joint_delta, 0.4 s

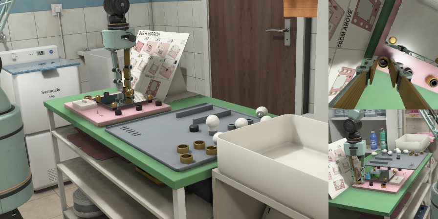R joints -2 26 128 0 26 -103, 598 23 58, -1 0 -100, -97 -26 0, 33. Torso joints 51. Base. Camera -170 -1557 430, 50 82 -27, 84 -54 -7

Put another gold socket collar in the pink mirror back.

R500508503500488500492 B500500500
